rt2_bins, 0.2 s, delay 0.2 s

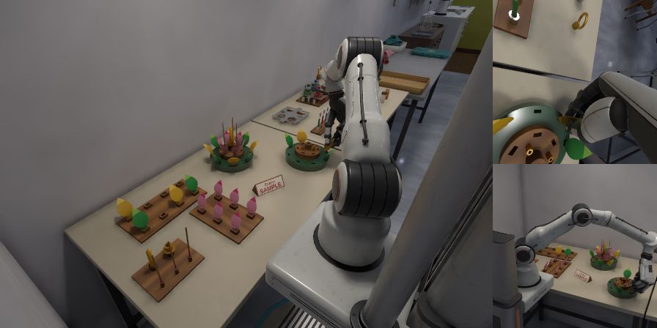R 359 -532 79, -4 58 -81, -52 -71 -48, 0, tips 22 56 177, 33 77 177, 9 76 179, -14 61 79, -31 59 72. Base. Camera -41 508 698, 53 -62 -57, -76 -65 -1

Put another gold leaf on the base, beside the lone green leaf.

0 128 128 128 128 128 128 241 128 125 128 128 130 128 128 130 128 128 128 128 128 128 128 128 128 128
